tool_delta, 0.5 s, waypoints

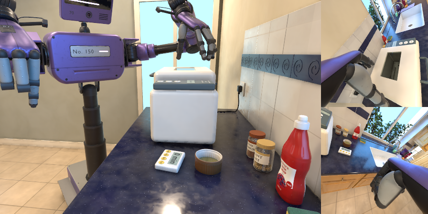R -400 132 583, -1 100 1, 67 2 -74, 0, tips 37 77 140, 30 86 218, 11 77 130, -17 70 115, -39 68 105. L 168 12 1096, 0 100 0, -61 0 79, 168, tips 26 19 216, 37 -182 218, 7 -183 219, -22 -184 213, -49 -181 180. Camera 371, 0 26 96, 100 1 0

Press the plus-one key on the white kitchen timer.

R602575523499500478500t500500500i500498500m500500500r500500500l500500500 L500500500500500500500
